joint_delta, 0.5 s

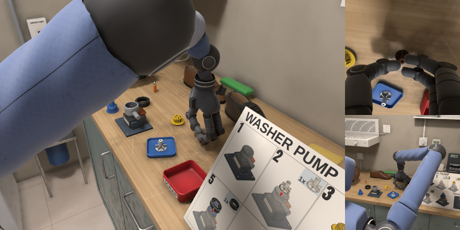R joints 129 22 -127 95 -67 33 -115, 810 -126 24, 0 -1 -100, 6 -100 1, 3, tips 0 -15 159, 15 13 160, -15 8 159. Torso joints 471. Base. Camera 385 -710 559, 40 74 -53, 87 -49 -2

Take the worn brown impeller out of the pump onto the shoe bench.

R499500499499501500498503t500498500i500502500m500502500 B500500500
